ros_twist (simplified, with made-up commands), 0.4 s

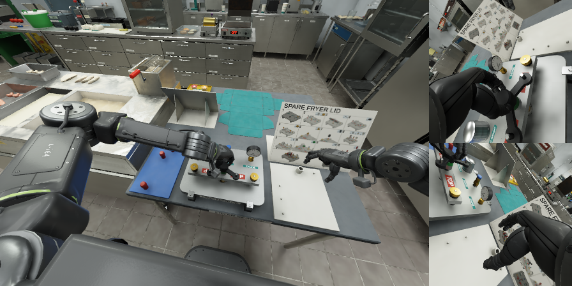R 442 -291 1002, 0 0 -100, 82 58 0, 70, tips 13 -2 105, 20 80 106, 5 81 105, -8 33 56, -18 33 50. L 427 30 962, 0 0 -100, -74 67 0, 28, tips 13 -20 104, 21 -60 105, 5 -61 105, -9 -36 47, -18 -35 43. Base. Camera 130 13 1437, 64 12 -76, 18 -98 0

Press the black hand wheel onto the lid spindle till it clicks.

right_twist: {linear: {x: 0.000, y: 0.000, z: 0.000}, angular: {x: 0.00, y: 0.00, z: 0.00}}
right_gripper: {position: 0.070}
right_thumb: {thumb_x: 0.000, thumb_y: 0.000, thumb_z: 0.000}
right_index: {index_x: 0.000, index_y: 0.000, index_z: 0.000}
right_middle: {middle_x: 0.000, middle_y: 0.000, middle_z: 0.000}
right_ring: {ring_x: 0.000, ring_y: 0.000, ring_z: 0.000}
right_little: {little_x: 0.000, little_y: 0.000, little_z: 0.000}
left_twist: {linear: {x: -0.001, y: 0.000, z: -0.014}, angular: {x: 0.00, y: 0.00, z: 0.00}}
left_gripper: {position: 0.013}
left_thumb: {thumb_x: 0.000, thumb_y: 0.000, thumb_z: 0.000}
left_index: {index_x: 0.000, index_y: 0.000, index_z: 0.000}
left_middle: {middle_x: 0.000, middle_y: 0.000, middle_z: 0.000}
left_ring: {ring_x: 0.000, ring_y: 0.000, ring_z: 0.000}
left_little: {little_x: 0.000, little_y: 0.000, little_z: 0.000}
cmd_vel: {linear: {x: 0.000, y: 0.000}, angular: {z: 0.000}}
